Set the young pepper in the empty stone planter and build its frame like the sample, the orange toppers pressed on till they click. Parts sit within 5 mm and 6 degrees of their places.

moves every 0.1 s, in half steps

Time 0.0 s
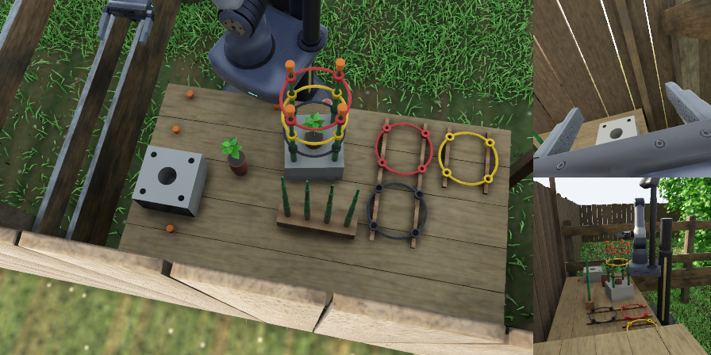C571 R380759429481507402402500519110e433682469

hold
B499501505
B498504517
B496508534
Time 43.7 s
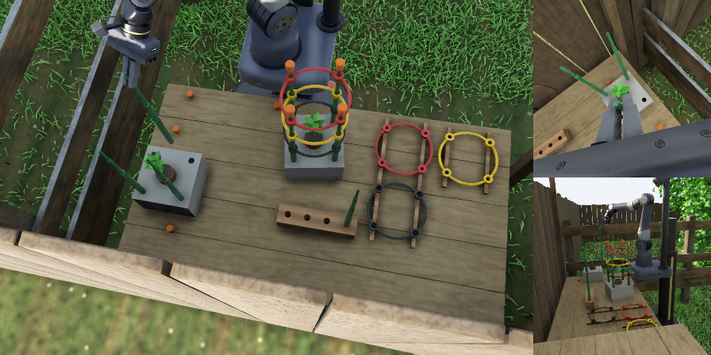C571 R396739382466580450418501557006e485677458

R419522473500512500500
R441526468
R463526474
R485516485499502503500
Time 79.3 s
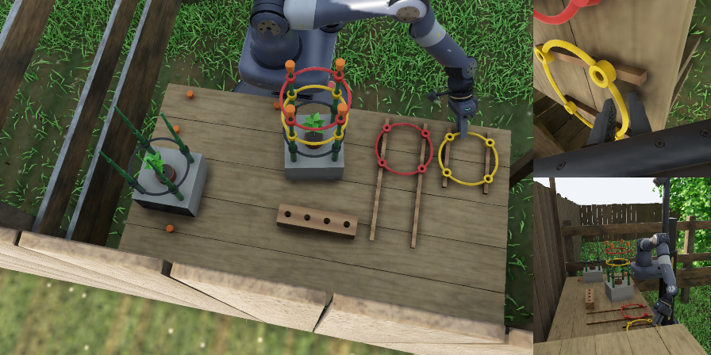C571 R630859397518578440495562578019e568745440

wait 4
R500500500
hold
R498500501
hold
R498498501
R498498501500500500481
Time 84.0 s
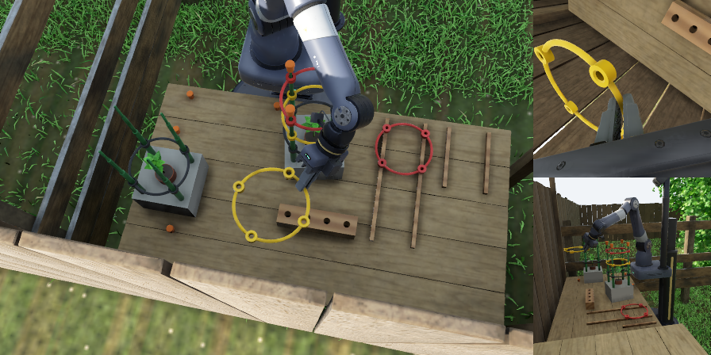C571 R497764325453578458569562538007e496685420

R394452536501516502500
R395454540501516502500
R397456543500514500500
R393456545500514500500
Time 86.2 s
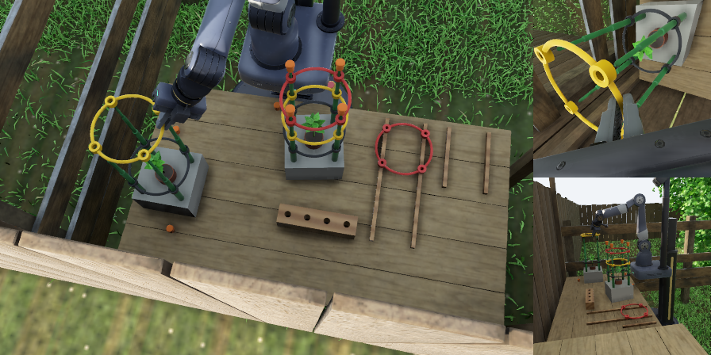C571 R416751360440578483578562505007e478678446

R499500498
hold
R500500500
hold
hold
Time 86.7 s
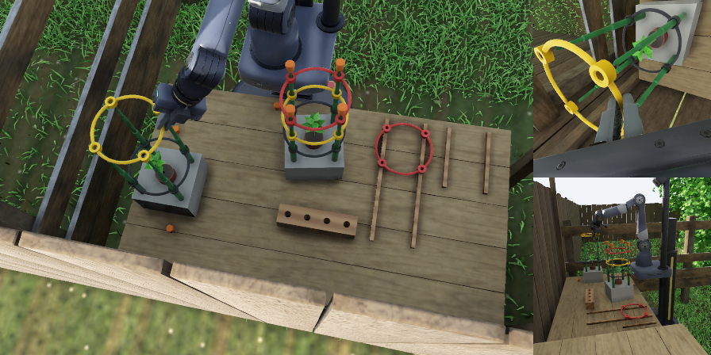C571 R416751359440578483578562505007e478678446

R500510504
R500518504498498501500
R500522504
R501524502
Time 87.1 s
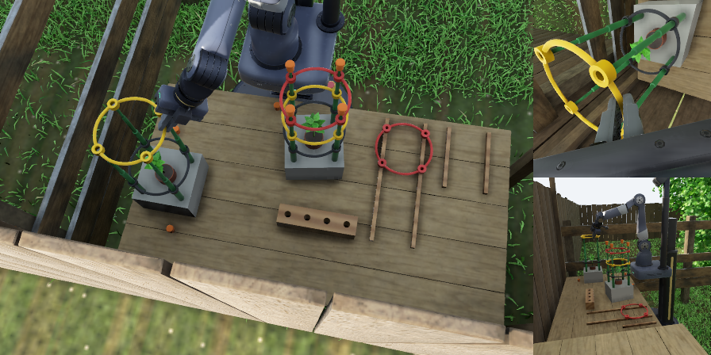C571 R416755360440578482578562505007e478678446

R500534500
R500544500
R500554500
R499562503
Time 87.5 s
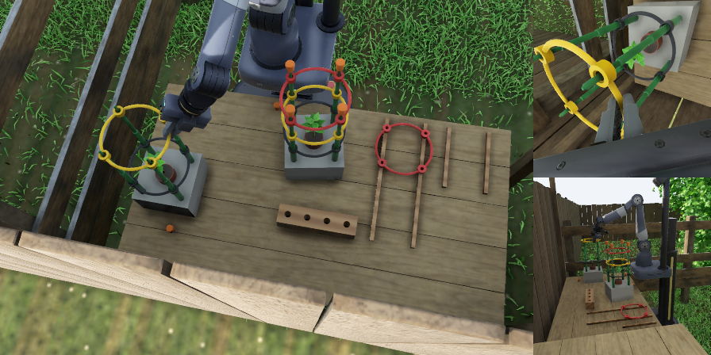C571 R417765360440578482578562505007e476678442

R498566501
R500566500
R501566502
R501566502
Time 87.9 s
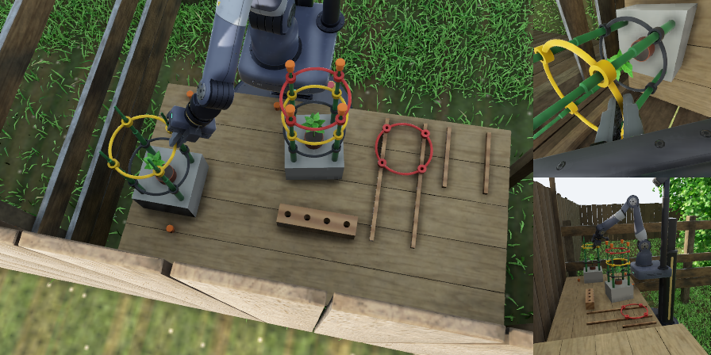C571 R416780360440578482578562505007e474680434

R501560502
R501556502
R500542500
R500530500
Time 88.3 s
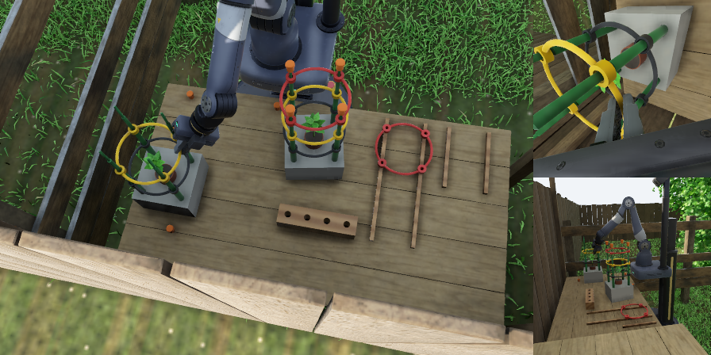C571 R417791360440578482578562505007e471683426

R499516503
hold
R501500502
hold
R500500500500502500512
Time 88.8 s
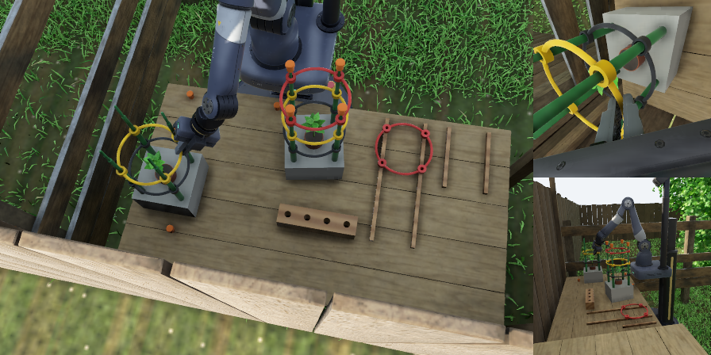C571 R417792360440578482578562505007e470683425

hold
hold
hold
R502496504
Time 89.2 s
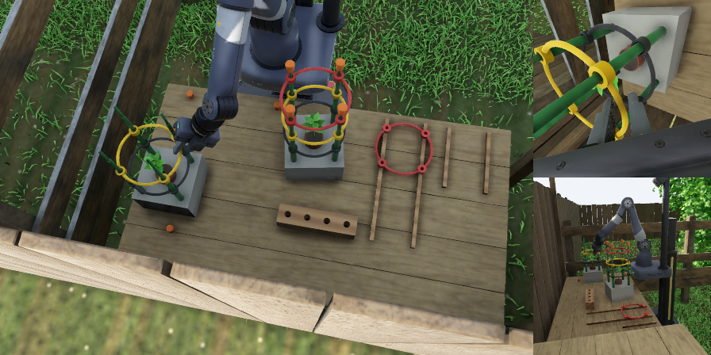C571 R417792360439578482578562504019e470683424

R514482507500498500500
R529468512503496501500
R542464506510492502500
R550472496521488504500
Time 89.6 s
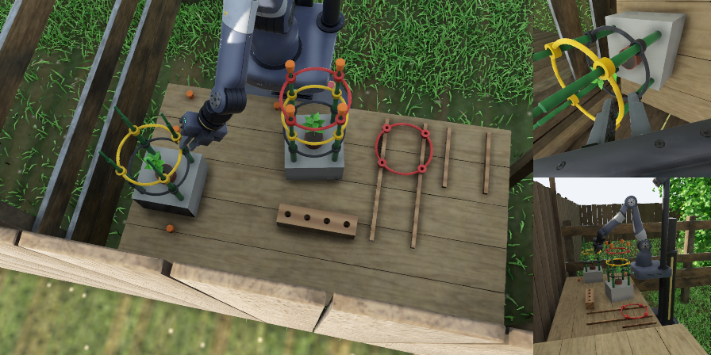C571 R424786361439578484577563511019e474681429

R557484487529484503500
R559494481531480502500
R564502477532480499500
R569506473532480499500
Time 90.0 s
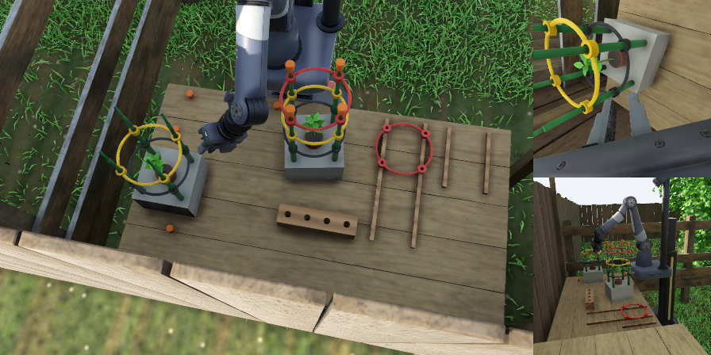C571 R436785358439579492573559533019e478682426

R570508470532480498500
R574510471531480496500
R578514469533480495500
R581516470531478496500
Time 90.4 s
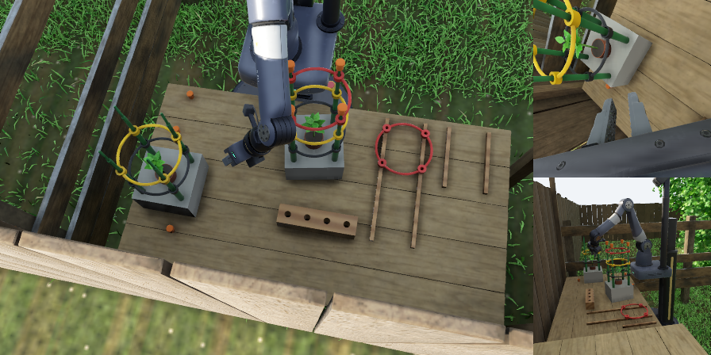C571 R454788350441581504566545560019e483686416

R583516471530478494500
R589516473530478494500
R594518476530478494500
R599518478528480495500
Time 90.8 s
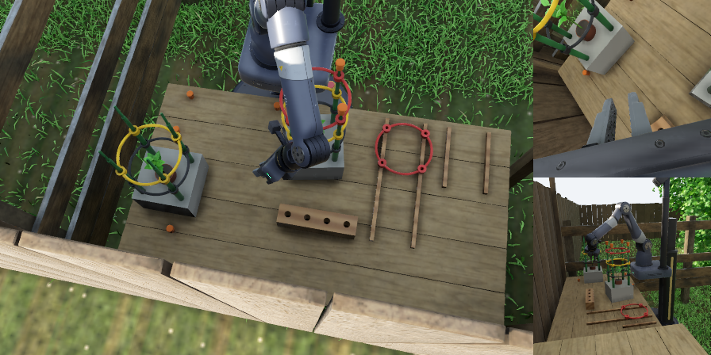C571 R474792345443581513556527578019e491693406

R603518483524480496500
R606520490521480498500
R606522499516480497500
R606522503512480497500
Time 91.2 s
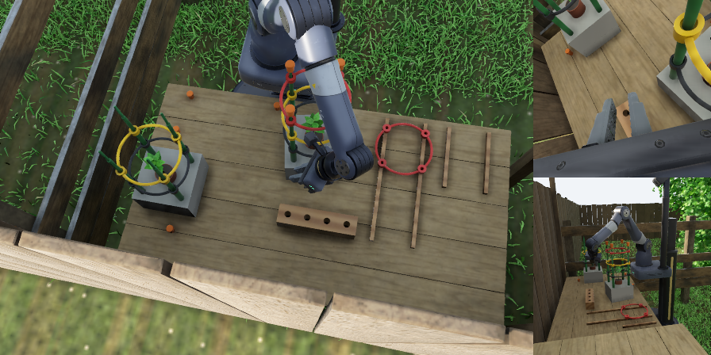C571 R498797343442580516543514589019e503700399

R603522509508480499500
R602526516506480500500
R600530525503480501500
R596532531497478499500
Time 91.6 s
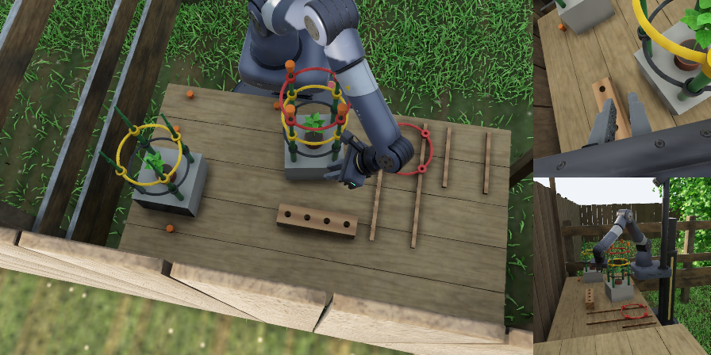C571 R520803347439579510529511595019e516706399

R587536541490478498500
R583540552486478497500
R575542560484478494500
R569544566481478491500
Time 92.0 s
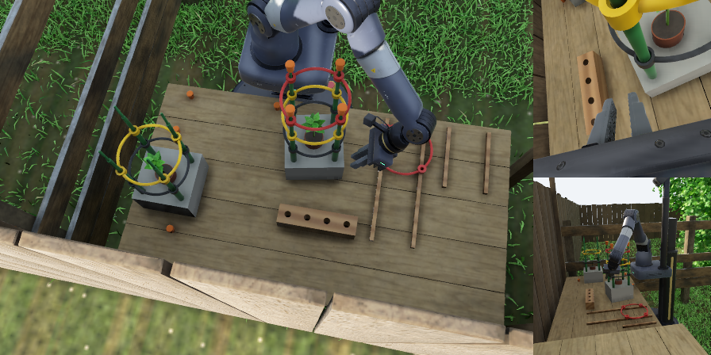C571 R538812359442581491513520597019e527706406

R564544571477478488500
R562546576477478486500
R561546578478478483500
R557544578479478481500
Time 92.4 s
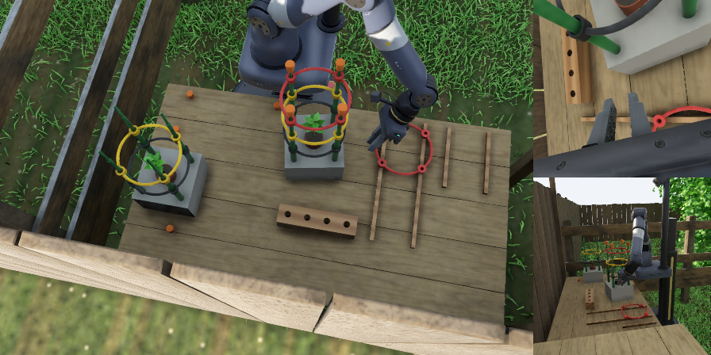C571 R551822375454583468500536593019e535704418

R556544581480478478500
R556544581482478477500
R555544583483480475500
R555544583486480471500
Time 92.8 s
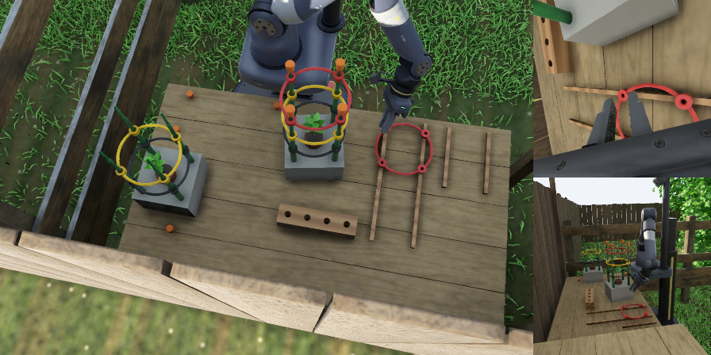C571 R563831393475583451494549587019e543705431

R555546583489480468500
R551546580491482469500
R548546573495482467500
R545548561498482468500
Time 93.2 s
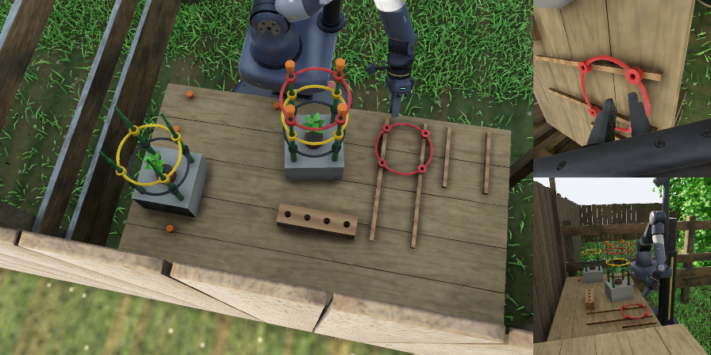C571 R574842410502583444493556583019e551710444

R538546538500484474500
R527540519500488480500
R513524505502492488500
hold
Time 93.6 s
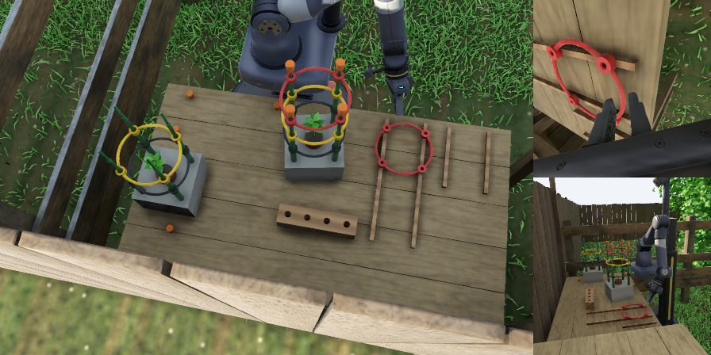C571 R579849414515582445493556583019e556717447

hold
R500498500
R499502498
R502514488499502498500
R501528478
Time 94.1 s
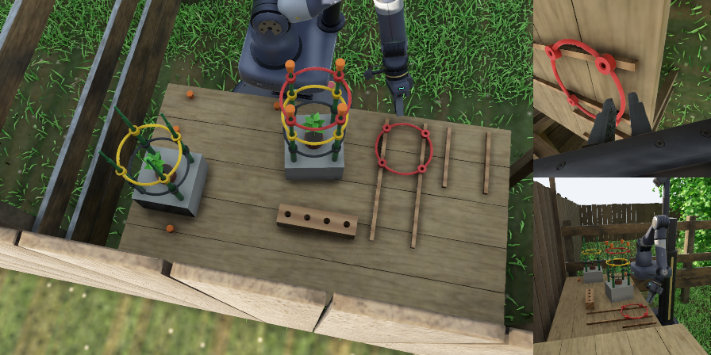C571 R579850413516582445494556583019e557718446

R504534472
R504534474
R502528480
R502520484
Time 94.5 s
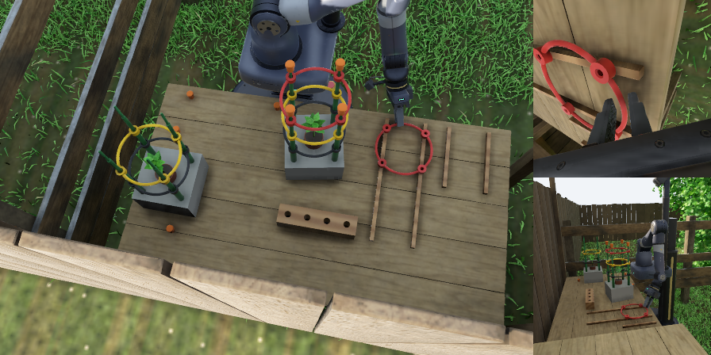C571 R580858408515582445495556582019e560725441

hold
R499502498
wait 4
R498498501
hold
R498498501
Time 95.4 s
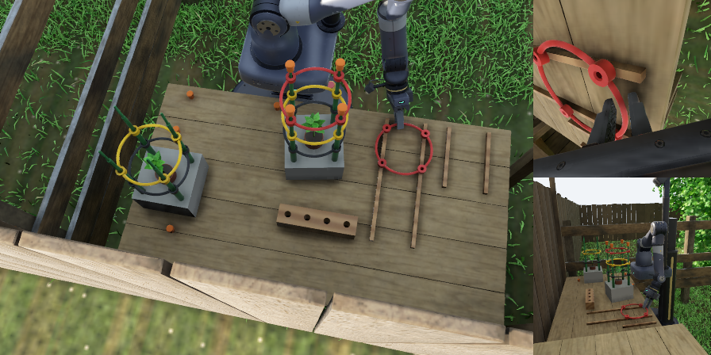C571 R581859407516582445495556582019e561726440

hold
hold
R497498499500500500481
hold
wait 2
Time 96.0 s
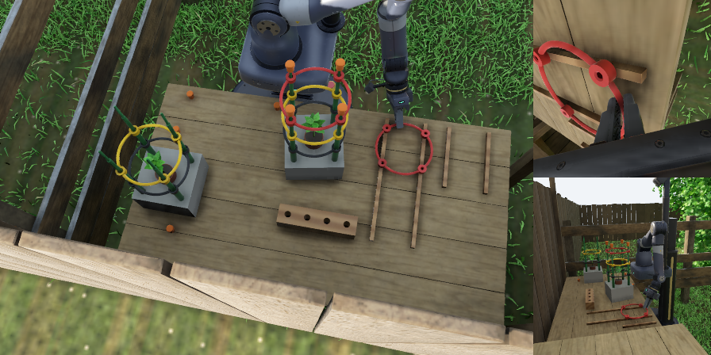C571 R581859407515582445495556582007e561726440

hold
hold
R497486497500504500500
R493462490500508500500
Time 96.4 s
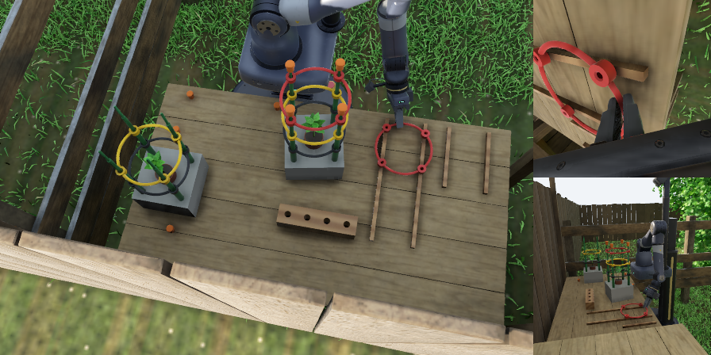C571 R580857406514582445496556583007e560725440

R488442471499516498500
R477430447500526500500
R470426428500532500500
R464430420500532500500
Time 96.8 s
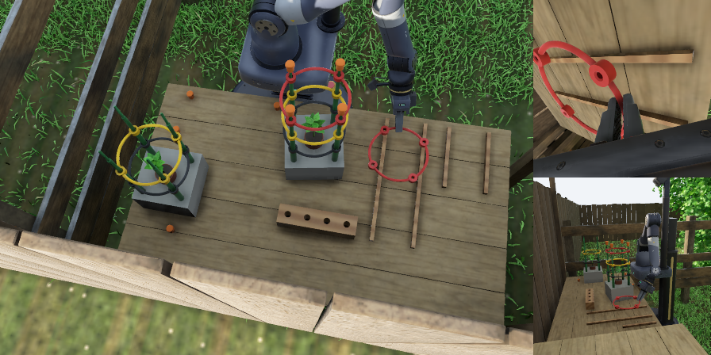C571 R576842394504582443513556582007e551713435

R462436414498532501500
R460440415498532501500
R456440416498530501500
R454440415500530500500
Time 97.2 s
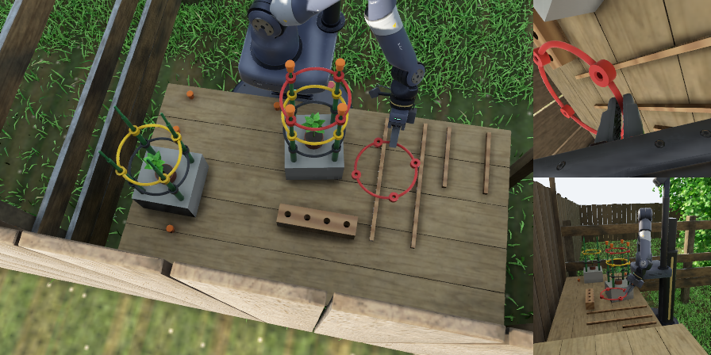C571 R567829375491582444531556577007e540705426

R452442416500532500500
R450442417498532501500
R446440419498532501500
R444442424498534501500
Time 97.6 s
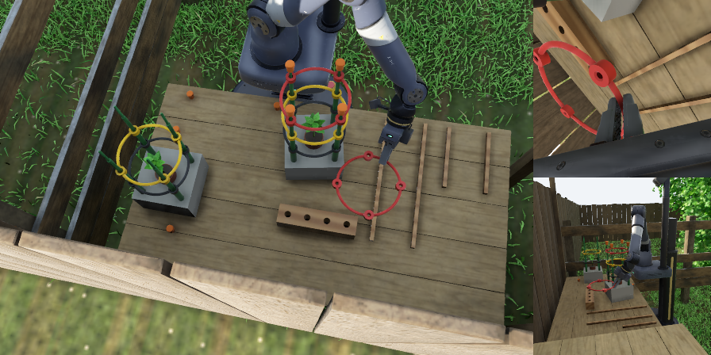C571 R556817357478582448549556567007e530700419

R440440425498534501500
R437440429498534501500
R436438431498534501500
R435438434500534500500
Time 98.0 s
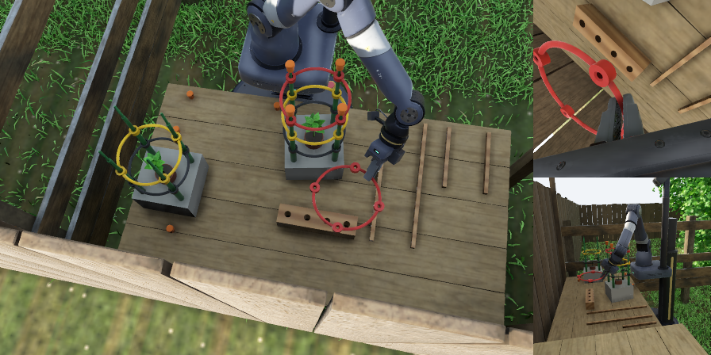C571 R543804341465582455564556552007e521698414

R431438438500532500500
R428438442498530501500
R424436448498530501500
R420436455498526501500
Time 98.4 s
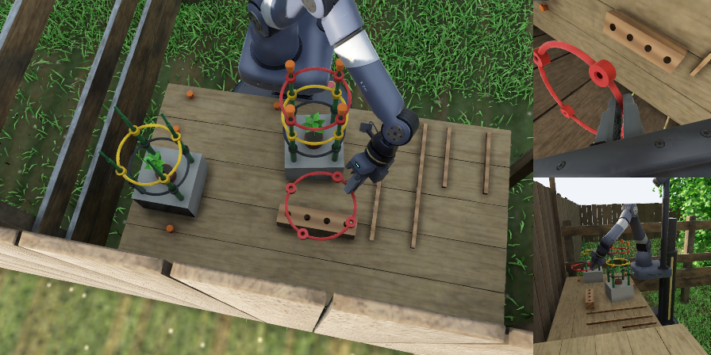C571 R528790329456582464575556536007e514697409

R415436464498522501500
R411438475500520500500
R408438489500516500500
R406438503499512503500
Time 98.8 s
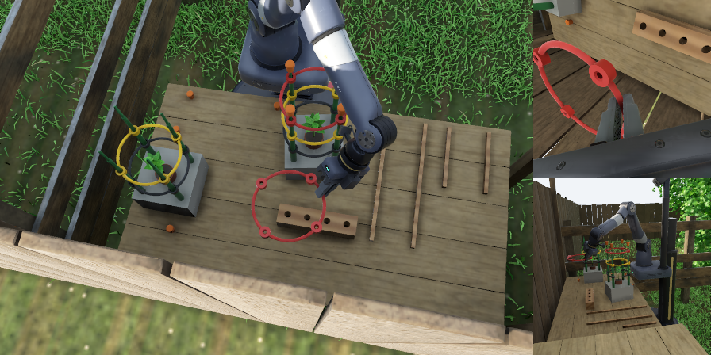C571 R509777324452582470579556526007e504693410

R405438512499510503500
R404440519500510500500
R405442527500508500500
R407446531501506502500
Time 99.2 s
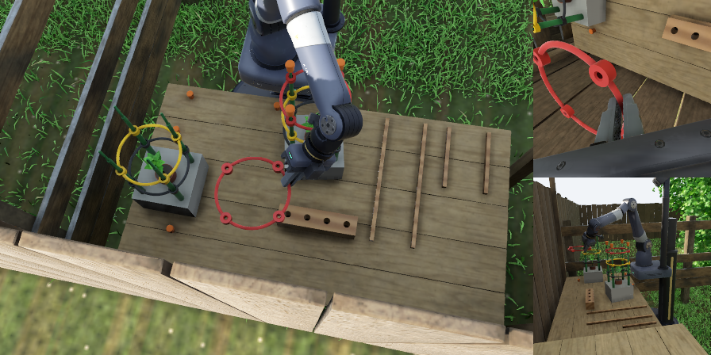C571 R488765328450582473580556521007e494686418

R406446533501506502500
R406450535500506500500
R404450540498506501500
R404452540498506501500
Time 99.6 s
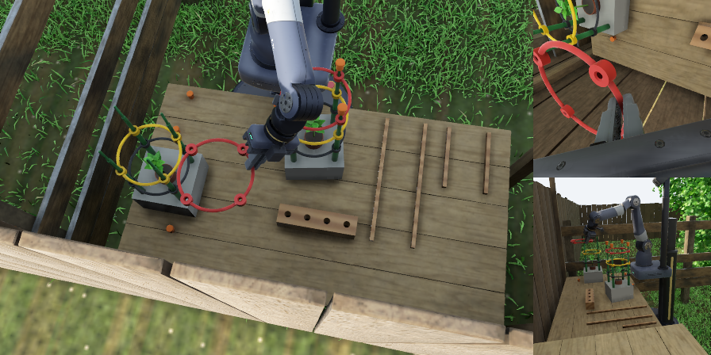C571 R468754335449582475581556518007e486681429

R405456542501506502500
R403462543501506502500
R402470546501508502500
R401476548500510500500
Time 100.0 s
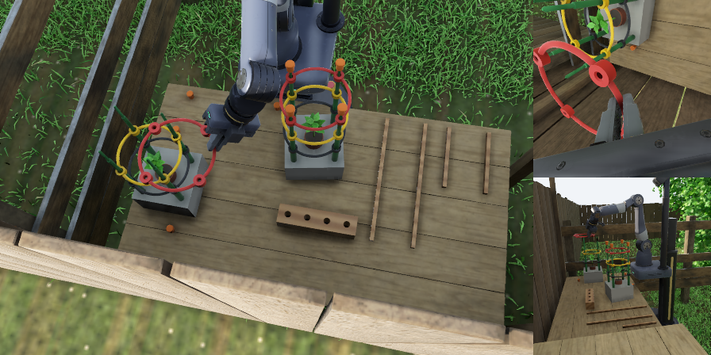C571 R447746344447582478582556514007e481679439

R402486550500510500500
R401492553501510502500
R404500551501510502500
R411510546498508501500
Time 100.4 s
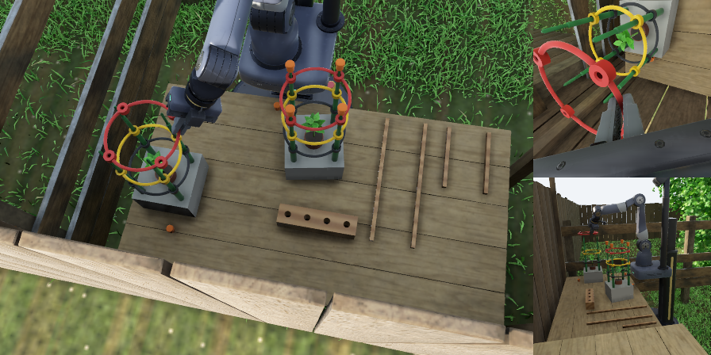C571 R428745353446582482582556509007e479678445

R429520538498508501500
R451528527501506502500
R474526515
R490514507
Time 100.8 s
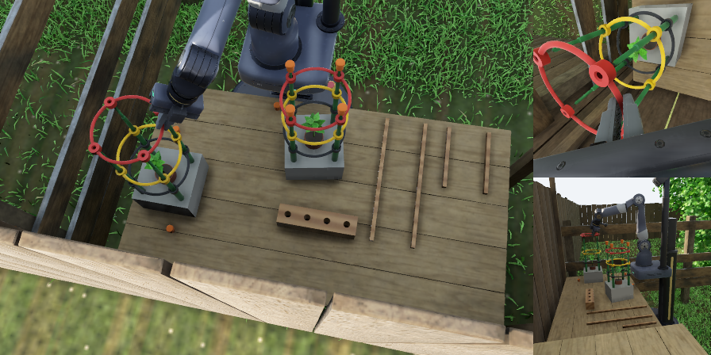C571 R416751359445582484582557505007e477678445

hold
hold
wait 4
R501510502500502500500
R501518502
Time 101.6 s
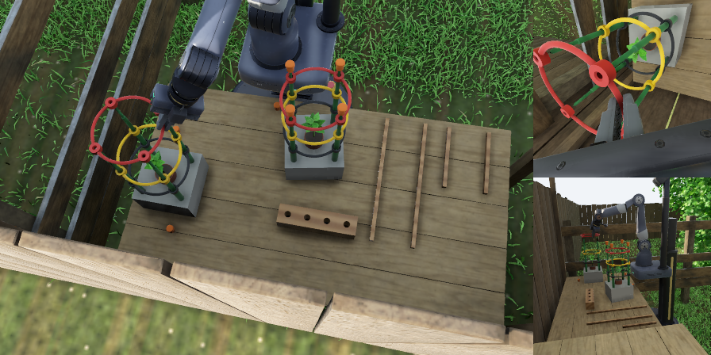C571 R416752360445582484582556504007e477678445

R501522502
R501524502
R500532500
R500540500
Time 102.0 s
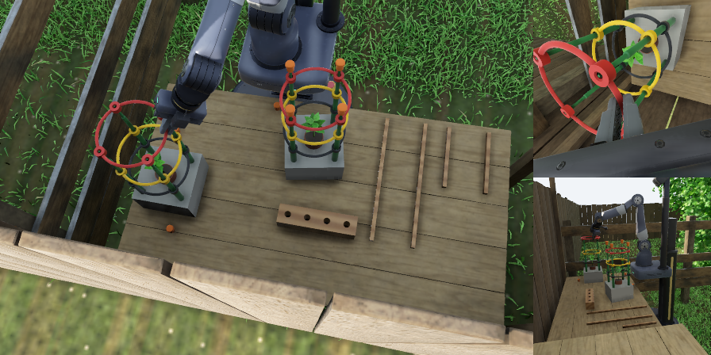C571 R417759359445582484582557504007e477678443

R500548500
R501550502
R499540503
R499528503
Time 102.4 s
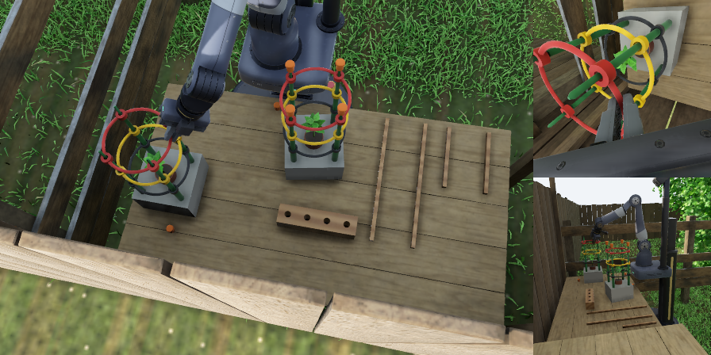C571 R417768360445582484582556504007e475679439

R501514502
hold
R500500500
hold
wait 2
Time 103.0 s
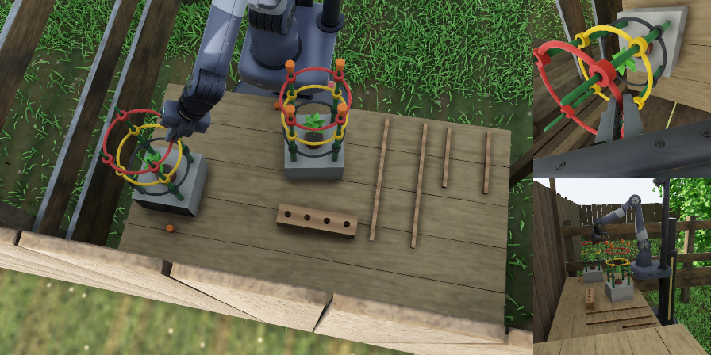C571 R417770360445582484582557504007e475679438

R500500500500500500537
hold
hold
hold
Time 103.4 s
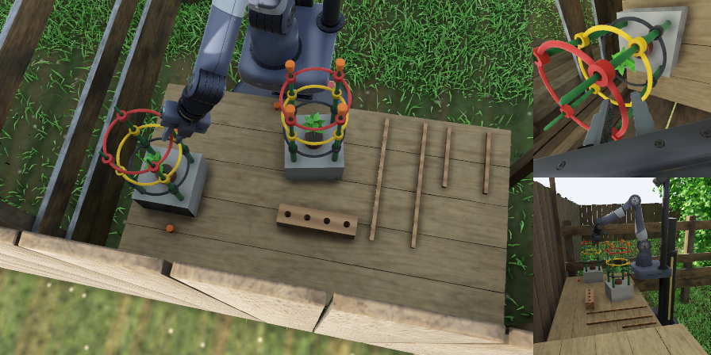C571 R417770360445582484582557505030e475679438

hold
hold
hold
hold
R506490504
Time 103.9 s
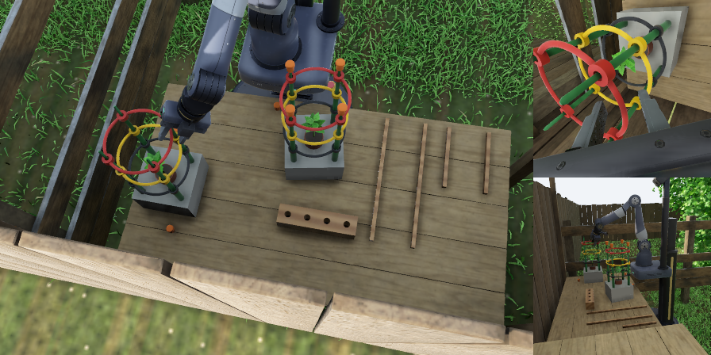C571 R417770360445582484582557504044e475679438

R520472507
R531462502507496501500
R533468490517490504500
R530486472524484505500
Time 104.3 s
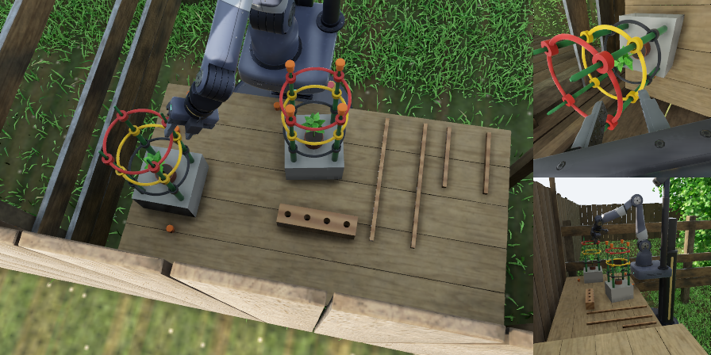C571 R423763358444582488581557513044e477679440

R526506454528478505500
R517526443531478506500
R508544436532480504500
R496562434532480504500
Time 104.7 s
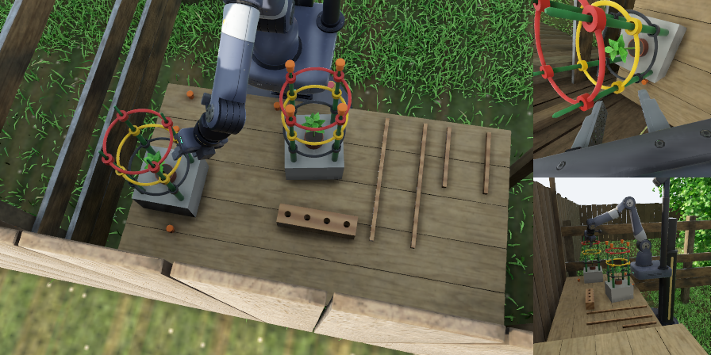C571 R427770346442581498574554539044e475683425

R484576437533482501500
R474584444530484500500
R466590449530486498500
R462592455529486496500
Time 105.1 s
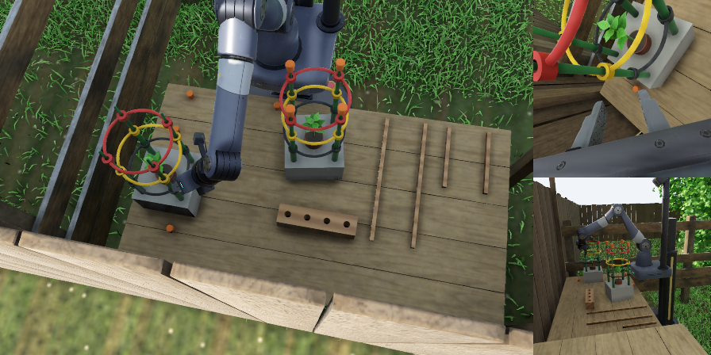C571 R421789334441580511569542559044e470696402

R459592459527488497500
R460592462524488496500
R459594465523488497500
R456596468522488495500
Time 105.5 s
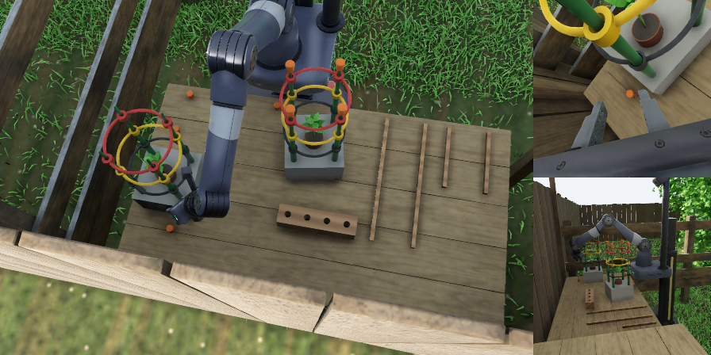C571 R412810325442579521564528572044e463714384

R455594471522488495500
R453596476520488496500
R455600482519486494500
R457596490518488492500
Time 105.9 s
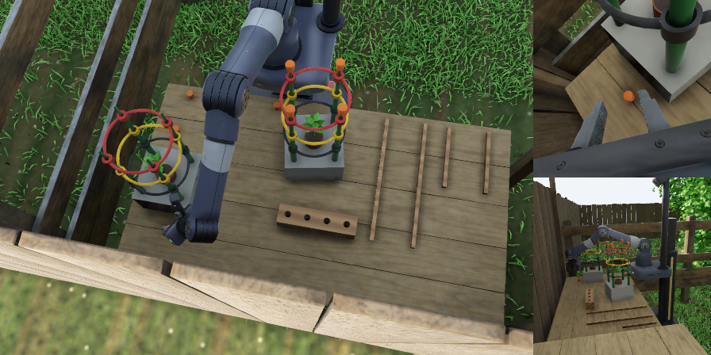C571 R403831320443577528558513581044e456737374

R461588499518490492500
R470576506517490493500
R478562509512492493500
R486538508507496495500
